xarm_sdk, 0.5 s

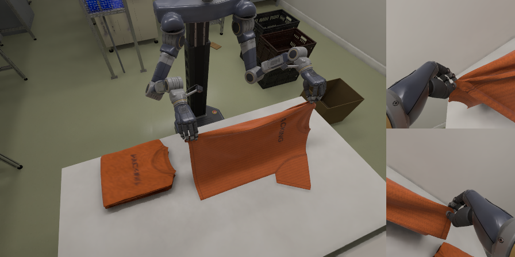R 641 -298 1079, 52 -1 -85, 85 0 52, 0, tips 18 47 121, 21 61 126, 4 58 126, -13 52 122, -27 54 109. L 638 310 1078, 52 0 -85, -85 -1 -52, 0, tips 21 -46 122, 28 -60 126, 4 -58 127, -12 -51 122, -28 -53 109. Base. Camera 1056 -438 1748, -55 19 -81, 34 94 -1
right.set_servo_cartesian([641.1, -297.9, 1078.8, 148.6, 0.3, 89.9])
right.set_gripper_position(0)
right.move_thumb(18.0, 47.3, 121.0)
right.move_index(21.4, 61.0, 126.4)
right.move_middle(3.8, 58.1, 125.6)
right.move_ring(-12.6, 52.4, 121.9)
right.move_little(-27.3, 54.1, 109.5)
left.set_servo_cartesian([637.7, 309.7, 1078.4, -148.4, -0.3, -89.8])
left.set_gripper_position(0)
left.move_thumb(20.9, -45.7, 121.5)
left.move_index(27.9, -59.8, 126.4)
left.move_middle(3.6, -58.5, 126.7)
left.move_ring(-12.3, -50.6, 121.6)
left.move_little(-27.9, -53.1, 109.4)
base.move(0.0, 0.0, 0.0)

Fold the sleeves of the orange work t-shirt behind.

right.set_servo_cartesian([621.5, -299.5, 1115.6, 145.0, 0.0, 90.4])
right.move_thumb(20.0, 72.4, 107.0)
right.move_index(19.4, 38.0, 116.4)
right.move_middle(4.9, 48.3, 120.8)
right.move_ring(-12.6, 52.0, 121.9)
right.move_little(-27.2, 54.0, 109.5)
left.set_servo_cartesian([619.0, 309.8, 1115.7, -144.4, -0.2, -89.8])
left.move_thumb(19.7, -72.5, 106.5)
left.move_index(20.1, -38.1, 117.0)
left.move_middle(4.5, -45.7, 120.4)
left.move_ring(-12.2, -51.3, 121.6)
left.move_little(-27.7, -54.0, 109.4)
base.move(0.1, 0.0, 0.0)
